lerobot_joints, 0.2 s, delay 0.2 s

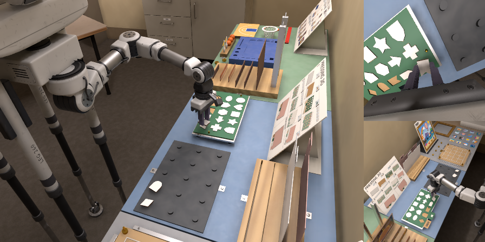R joints -93 95 94 113 87 84 -3, 607 267 73, 0 0 -100, -30 -95 0, 27. Torso joints 646. Base. Camera 896 -564 786, -33 70 -63, 93 37 -8
{"j1.pos": -92.5, "j2.pos": 95.4, "j3.pos": 94.4, "j4.pos": 113.4, "j5.pos": 86.6, "j6.pos": 83.7, "j7.pos": -2.8, "grip.pos": 24, "t1.pos": 646.3, "forward.pos": 0.0, "left.pos": 0.0, "turn_left.pos": 0.0}

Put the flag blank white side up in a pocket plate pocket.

{"j1.pos": -94.5, "j2.pos": 95.9, "j3.pos": 95.1, "j4.pos": 107.3, "j5.pos": 85.9, "j6.pos": 83.5, "j7.pos": -37.5, "grip.pos": 1, "t1.pos": 646.4, "forward.pos": -0.1, "left.pos": 0.0, "turn_left.pos": 0.0}
